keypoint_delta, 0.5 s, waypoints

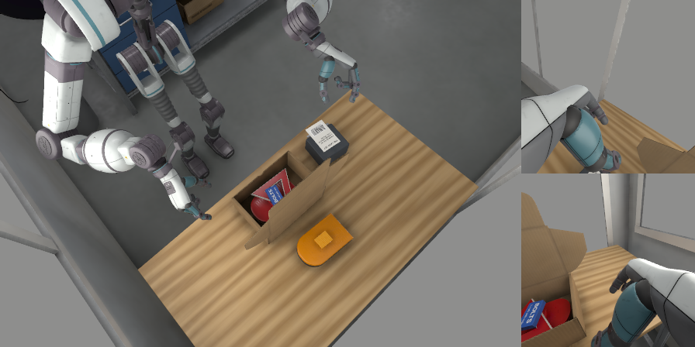R -240 1143 389, 59 81 4, 5 1 -100, 61, tips 21 2 153, 21 111 155, 9 54 93. L 192 964 659, 2 71 -71, -100 0 -2, 37, tips 21 -18 153, 21 -97 155, 9 -54 93. Base. Camera 1287, -5 92 39, 100 5 0

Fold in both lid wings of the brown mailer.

R535451409500492494514492553t500521500i501479500m500500500 L554526419465500521418500495t500487500i501513500m500500500 B500500500
